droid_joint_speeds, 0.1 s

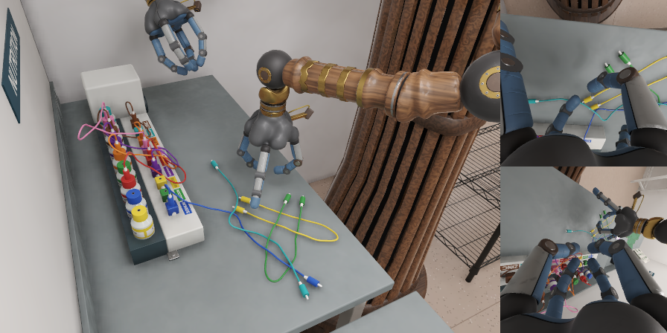R joints 87 48 -101 100 87 -87 -42, 499 -294 1125, -16 63 -76, 56 69 45, 28, tips 0 -24 179, 24 0 179, 0 24 179, -24 0 179. L joints 46 31 -115 97 27 -83 24, 425 -8 925, 2 0 -100, -70 71 -1, 26, tips 0 23 162, 145 0 159, 0 -23 163, -146 0 158. Torso joints 708. Base. Camera 861 629 1562, -40 -67 -63, -86 51 1

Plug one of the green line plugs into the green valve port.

[0.00, 0.00, 0.00, -0.01, 0.00, 0.00, -0.01, 0.85, 0.000, 0.000, 0.000, 0.000, 0.000, 0.000, 0.000, 0.000, 0.000, 0.000, 0.000, 0.000, 0.53, 0.23, -0.52, 0.30, 0.03, 0.09, -0.30, 0.87, 0.000, 0.000, 0.000, 0.000, 0.000, 0.000, 0.000, 0.000, 0.000, 0.000, 0.000, 0.000, 0.000, 0.000, 0.000, 0.00]
